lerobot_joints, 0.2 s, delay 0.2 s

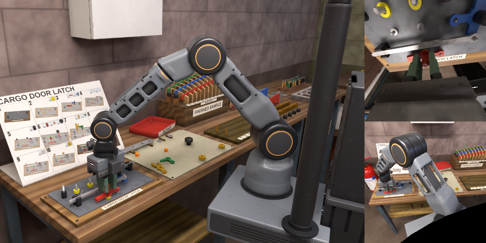R joints -30 36 97 0 47 45, 481 243 51, 1 0 -100, -25 -97 0, 19. Torso joints 510. Base. Camera -83 941 562, 40 -86 -33, -90 -43 3
{"j1.pos": -30.1, "j2.pos": 35.9, "j3.pos": 96.8, "j4.pos": -0.3, "j5.pos": 47.1, "j6.pos": 44.9, "grip.pos": 20, "t1.pos": 509.8, "forward.pos": 0.0, "left.pos": 0.0, "turn_left.pos": 0.0}

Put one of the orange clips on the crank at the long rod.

{"j1.pos": -30.1, "j2.pos": 35.3, "j3.pos": 96.6, "j4.pos": -0.3, "j5.pos": 47.9, "j6.pos": 44.9, "grip.pos": 31, "t1.pos": 509.9, "forward.pos": 0.0, "left.pos": 0.0, "turn_left.pos": 0.0}
